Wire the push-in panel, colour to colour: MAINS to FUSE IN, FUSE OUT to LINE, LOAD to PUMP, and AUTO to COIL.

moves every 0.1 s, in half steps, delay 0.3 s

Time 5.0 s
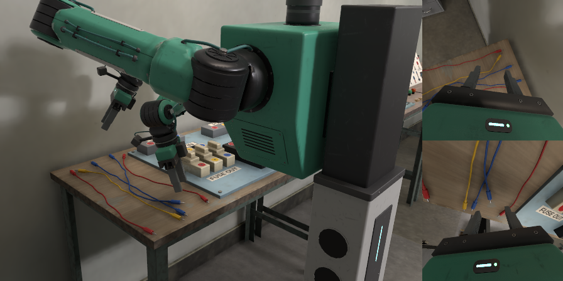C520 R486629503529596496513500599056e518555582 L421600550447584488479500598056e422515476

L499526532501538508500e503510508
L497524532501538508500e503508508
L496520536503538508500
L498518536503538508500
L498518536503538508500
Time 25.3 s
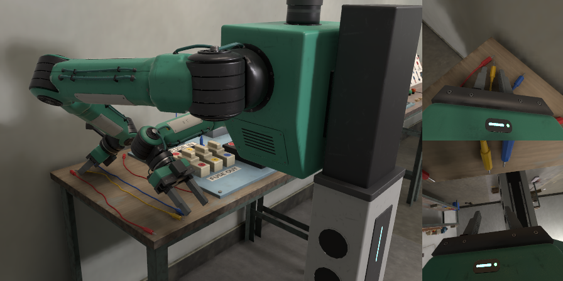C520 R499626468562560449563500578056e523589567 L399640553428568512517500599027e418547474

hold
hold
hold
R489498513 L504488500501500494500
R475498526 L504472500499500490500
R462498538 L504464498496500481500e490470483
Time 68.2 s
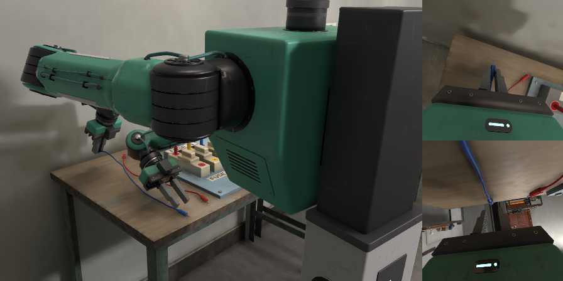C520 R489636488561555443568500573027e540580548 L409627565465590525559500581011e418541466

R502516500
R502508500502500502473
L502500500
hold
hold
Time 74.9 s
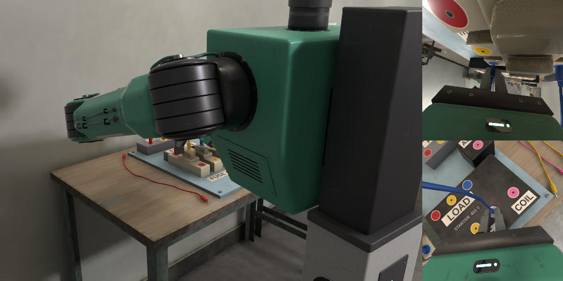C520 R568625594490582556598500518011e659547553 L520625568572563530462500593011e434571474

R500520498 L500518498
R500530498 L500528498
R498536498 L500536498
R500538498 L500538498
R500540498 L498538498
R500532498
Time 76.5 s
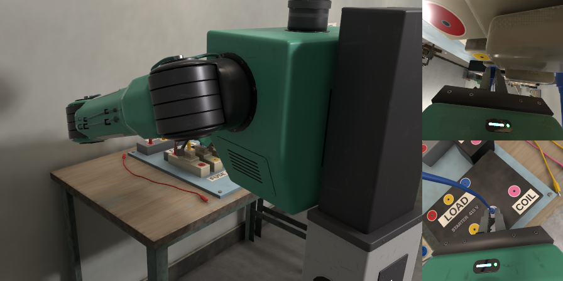C520 R568628594490583555598500518011e659547553 L520628568572564529462501593011e434572474

hold
R498496498
R498492496
R498488496
R500490496
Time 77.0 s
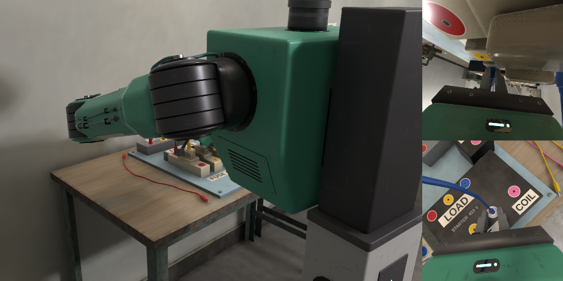C520 R568628594490583555598500518022e659547553 L520628568571564529462501593011e434572474

hold
R500498498
R500498498500500500478
hold
hold
hold
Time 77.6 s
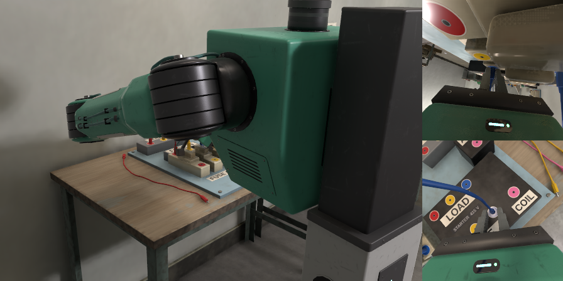C520 R568626594490583555598500518022e659547553 L520628568571564529462501593011e434572474

hold
hold
hold
hold
hold
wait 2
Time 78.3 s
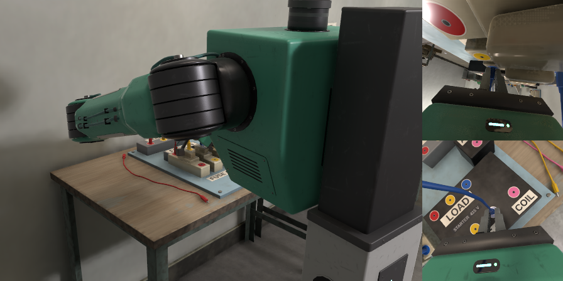C520 R568626594490583555598500518011e659547553 L520628568571564529462500593011e434572474

hold
R498498496
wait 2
R497506494
R497516494
R499524494
R499532494
R498534496
R499528494
R499514494
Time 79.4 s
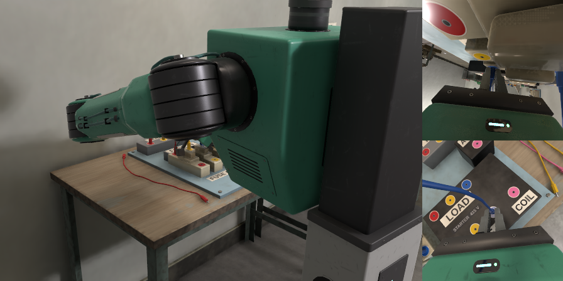C520 R568626594490582557599500517011e659547553 L520628568571564529462500593011e434572475

R499502494
R499500494
hold
R497498494498500500500
hold
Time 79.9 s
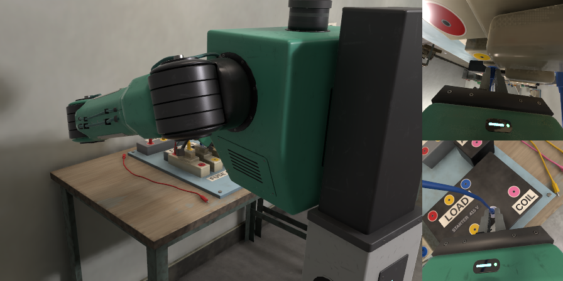C520 R568627594490582556599500517011e659548554 L520628568571564529462501593011e434572474

hold
R497498494498500502517 L498494498502500500516
hold
hold
R500498498
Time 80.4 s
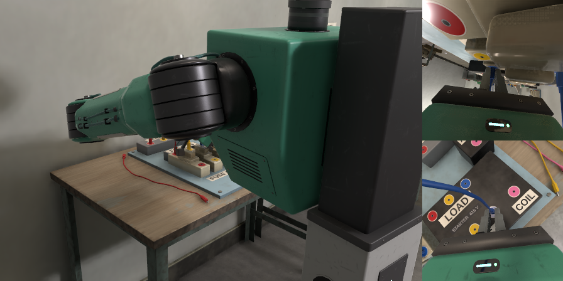C520 R568627594491583556599500517011e658548554 L520628568571564529462501593011e434572474

R502494498 L496498496
R504476484 L481482488
R503454472 L464464480500500502500
R503426472496498498500 L456442463497506506500
R504410480488498497500 L453430451497512510500e456442479
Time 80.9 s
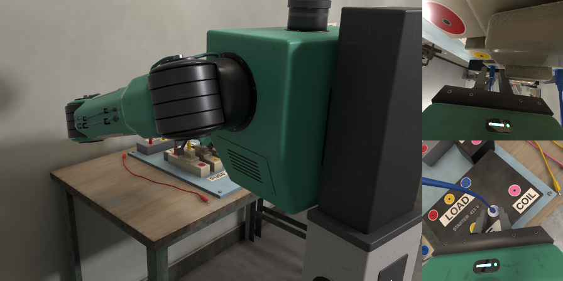C520 R567627594490583555599500517028e659547553 L520627568571564529462500593027e434571474

R501408490476498496500 L451436445494518515500e460436480
R498414498469498493500 L450450442494524521500e471440487
R494416499465496492500 L443462446493528525500e477444488
R492416497464496494500 L437468449493530525500e483444492
R491412489465496492500e472480521 L432470455495530526500
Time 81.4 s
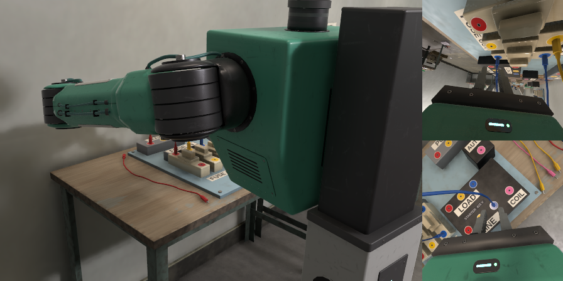C520 R568609588491588547598500518028e663543550 L508613558568569523469500595027e423559468

R490412477465494492500e465476527 L432472459497530526500
R484414460465494492500e459476530 L427474466499528526500
R478426443465496490500e456478532 L425478470499528526500
R468450422465496490500 L424478476501528526500
R459476407465494490500 L424480480503528526500
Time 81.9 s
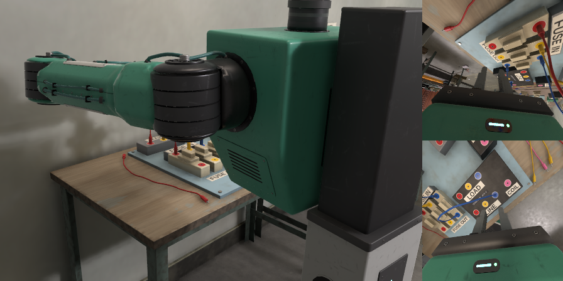C520 R567586587496599516597500522028e658537554 L492605546554584503495500600027e417544464

R456502401467494490500 L423484484503528526500
R454520403467494490500 L423484488505528525500
R451534408467494490500 L424486494507528525500e497470492
R449544414469494491500e434512531 L424488496507528525500e497470492
R448550420471494491500e430516531 L425488502509528525500e497478492
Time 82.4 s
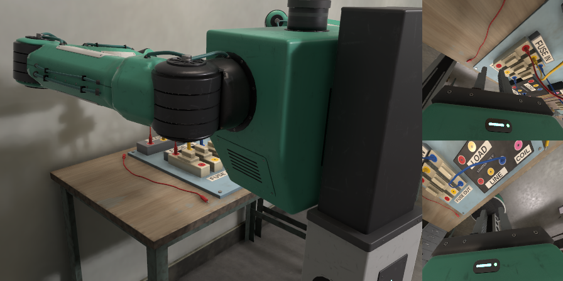C520 R558576567505599484596500527028e646534562 L471599541532595494521500598027e414534461

R446552424473494491500e425524528 L425492504512526523500e493484487
R445554428473494491500e421534528 L427494510512526521500e495486489
R445556432473492491500e419538524 L426496514514528522500
R442558438475492491500 L430498519514528522500
R440558439477492492500 L433502523516528522500
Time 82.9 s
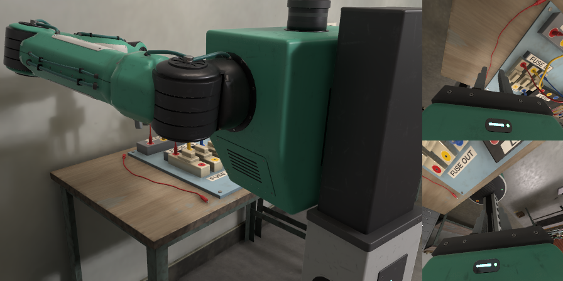C520 R544587545515590458595499533028e628538570 L451597541508600496545500589027e413528457

R440560443479492492500 L439508530516528520500
R439560447479492492500 L442510534518528520500
R439560449479492492500e404552496 L450514539520528518500e498510500
R437560451481492492500e403552490 L457518544520528516500e500514504
R435558453483492492500e399554481 L467524549520528516500e505520511
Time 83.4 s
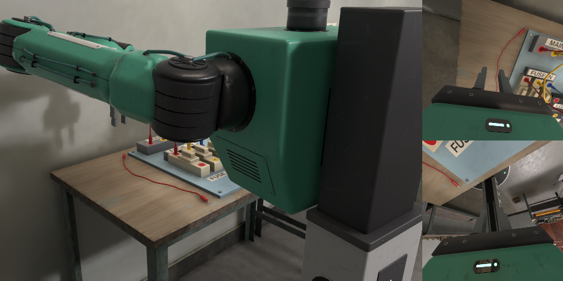C520 R529603529526576440592499540028e605550575 L432597547490599509567500575027e411526454

R432556455483492492529e400558473 L476528552521526514529
R430552455487492493500e401552468 L487532551523526512500
R433544453490494495500e407546464 L495532550523528512500
R453526465494496497500e436528473 L503534549523528512500
R478510482e469510487 L511534549525528511500
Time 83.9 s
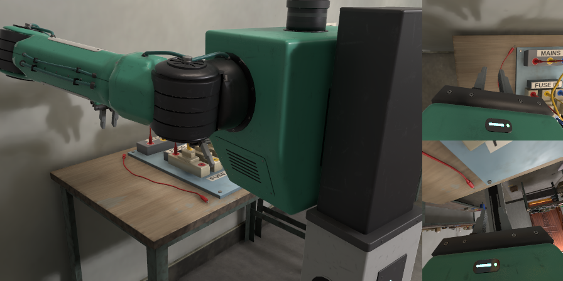C520 R511620516538561430588500547031e579564571 L421603560480593530584500555027e411530455

R494502495 L519534546525528509500
R500498498 L523534545525528507500
L529542545526528505500
L531548546524524504500
L527548535516516504500
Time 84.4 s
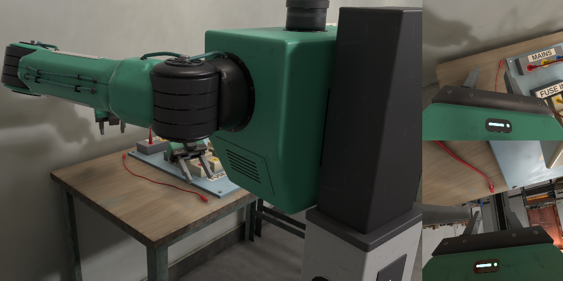C520 R500626509542556429586500550057e565570566 L422613573482582554595500531056e412539457

L518544522508508501500
L507526509
hold
hold
hold
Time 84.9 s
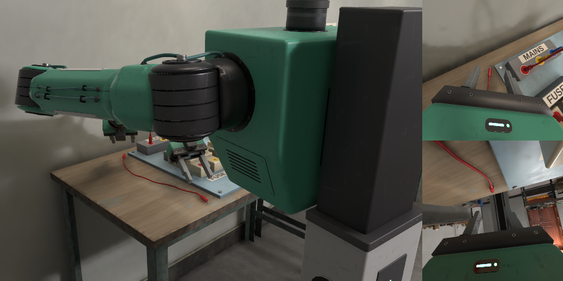C520 R500626509542556429586500550057e565570566 L428625584491572569599500513056e415551461

hold
L502498498
L504498498
R502500500
L504498498
hold
R502498498
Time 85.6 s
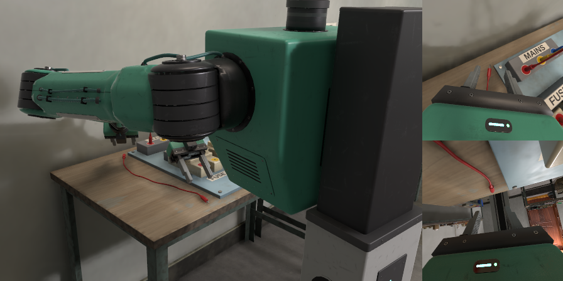C520 R500626509542556429587500550057e565570566 L428627584491572569599500513056e415552461

hold
L500506500500500500469
L496522504
L493536505500498502500
L491538505
L495534506500498500500
L498530502
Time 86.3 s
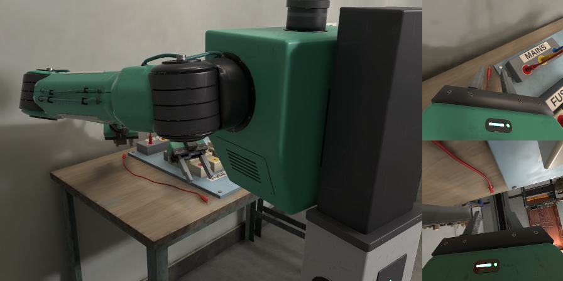C520 R501626509542556429587500550057e565570566 L428629585491572569599500513026e416554462

L500526500
L500524498
L502518498
hold
hold
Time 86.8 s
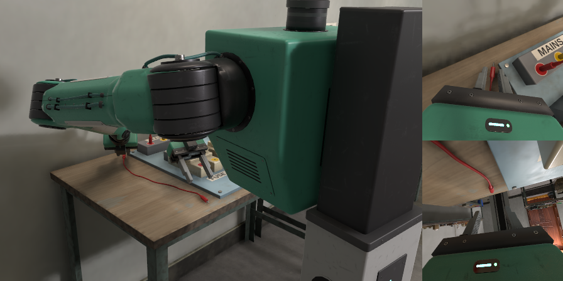C520 R501626509542556429586500550057e565570566 L427638586490572569599500515025e420560464

hold
L502504498500500500475
hold
hold
hold
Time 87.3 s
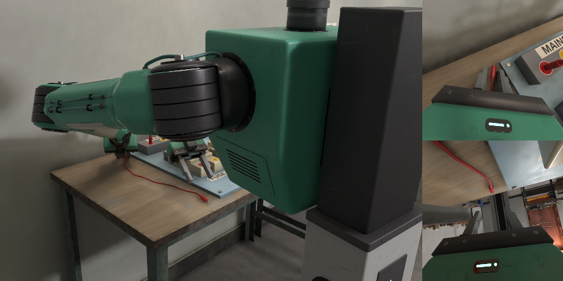C520 R501626509542556429586500550057e565570566 L426640586489571569599500515025e420561465

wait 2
L505484494498498498500
L501464488496492498500
R504498498 L492450479494482499500
L487452468490474499500
L489462471490476497500
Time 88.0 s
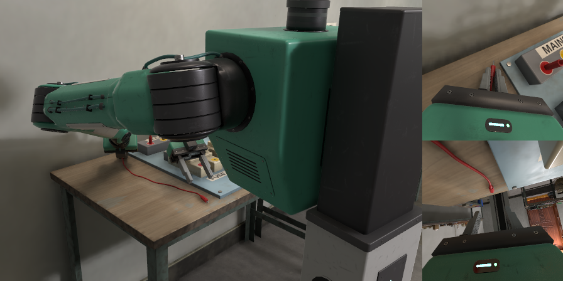C520 R500626509542556429587500550057e565570566 L426640586489572569599500516011e420561464

L492472479494482497500
L495486487
hold
R502498498
hold
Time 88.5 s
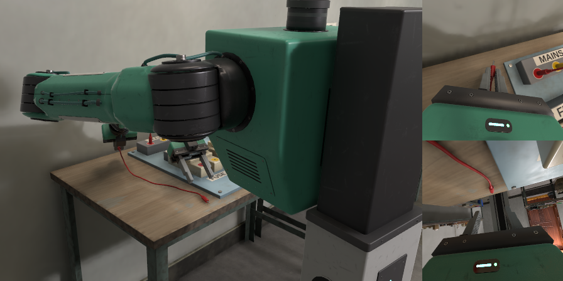C520 R501626509542556429587500550057e566570566 L424630580479576561594500533011e416554462

R502502498500500502470
R507516495
R513532491500502500500
R515542490
R515542490
R511536493
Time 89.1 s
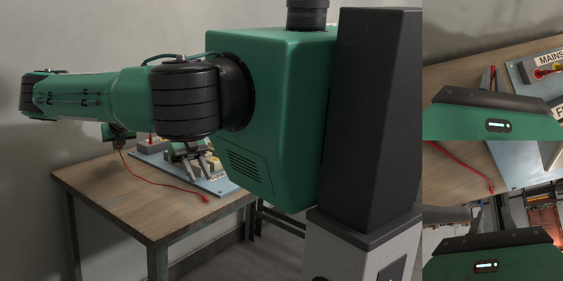C520 R501628509541557429587500550029e566571566 L423629579478576561594500534011e416554461

R507530495
R502528496
R500526498
R500516500
hold
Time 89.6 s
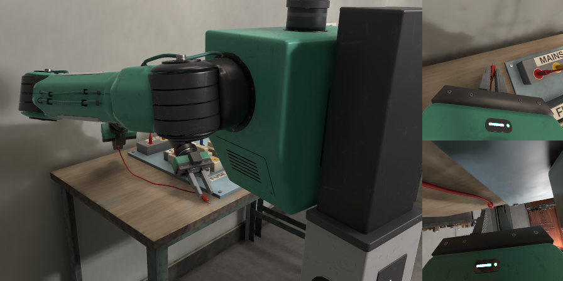C520 R504638507541556428587500549027e568577564 L423629579478576561594500534011e416554461

R502508498502502502473
hold
hold
hold
hold
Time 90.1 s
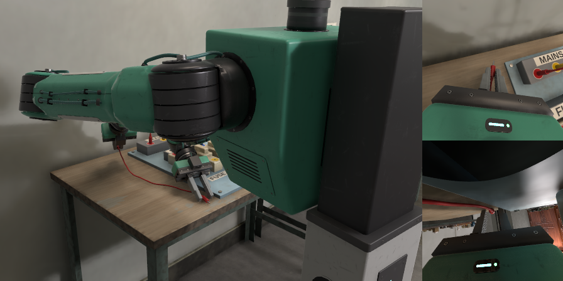C520 R504641507541556428587500550023e567578563 L423629579478576561594500534011e416554461

hold
hold
R498482496 L494484477494496499500
R500456500504500502500e505474513 L490472457488490497500
R512428517510496505500e517446526 L488464442481484492500
R528420537515494510500 L488464438475480487500
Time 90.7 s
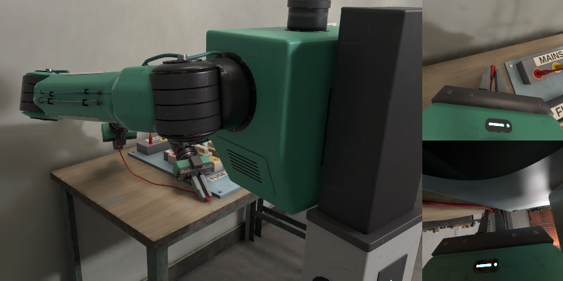C520 R505641508541556428587500549011e568578564 L424629579478577560594500534011e416554461

R537422552521492514500 L492464439473478487500e492460495
R540430558526488517500 L500466440471476485500
R542434563528488517500 L508466441472476483500
R542436565528488517500 L516466439474476483500
R542436565528488519500 L526466440474476483500
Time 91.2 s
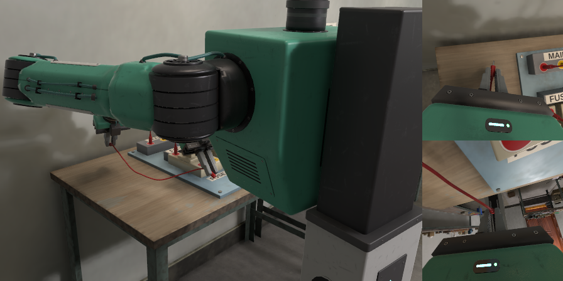C520 R510623516538569438585501553011e575565570 L420620564477588540587500550011e411544456

R542438565528488521500e563438511 L536468445476476481500
R540438564528488521500e570440507 L545470450476476479500
R540438564526488521500 L553474453478476478500
R540436564526488521500 L559476458478476478500
R538436562526490521500 L562478462478476478500e507500511
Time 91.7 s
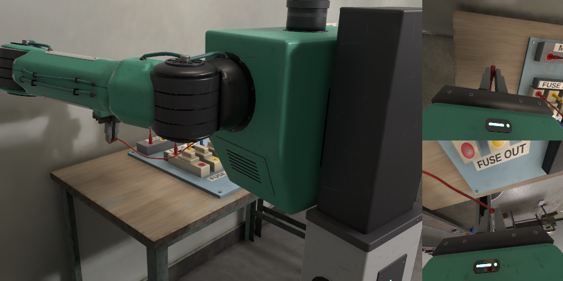C520 R521606534529588463578501562011e592547576 L427611549486598515573500568011e409538454

R538436562526490523500 L570480469480476476500e509500513
R538434562524488523500 L571484473483476474500e509504513
R538434562524488523500e580478480 L575486480485476474500
R538434562524490525500e583476474 L574486486485474474500
R540440562523490527500 L576490488487474474500
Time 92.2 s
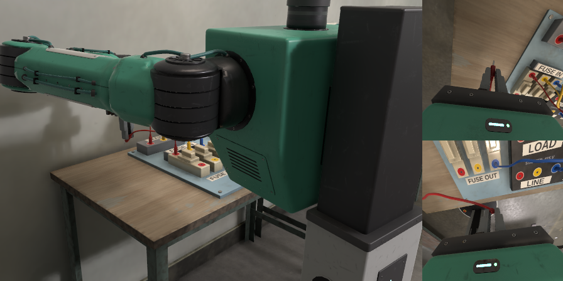C520 R531589551512599487571500570011e613535574 L443606540507600495556500583011e410536455

R544454561523490527500 L577496490487476472500
R541496551524490525500 L579494498489476473500
R534542536521490526500 L578498502491474471500
R522574518521490526500 L578500506493474471500
R511584507521490528500 L578504508493474471500
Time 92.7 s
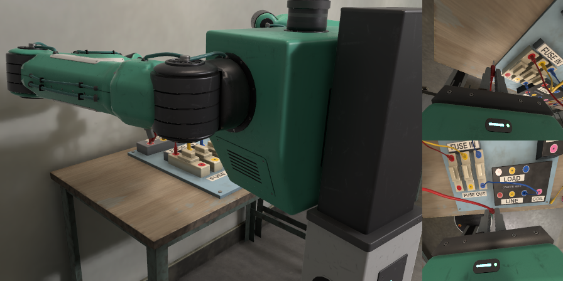C520 R542575569488599509564501577011e638532566 L464603537532594487536500593011e412540458

R502588500521490528500 L577506512495476471500e511540509
R500590498519490528500 L577510518497476472500e513542509
R498594498516490524500 L576516524499474472500e517550512
R498592498512492519500 L574524526499474472500e517554508
R498564498507496511500 L554532520500482480500e519548510
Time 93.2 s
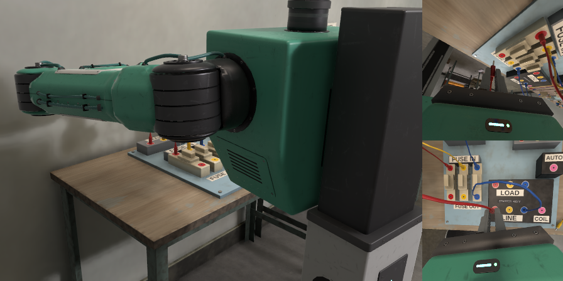C520 R546596573463589525556500583011e658541555 L485605540558581492513500599011e414550460

R500530496 L533534513501492490500
R500508496 L514522505
hold
R498498498 L500498496
hold
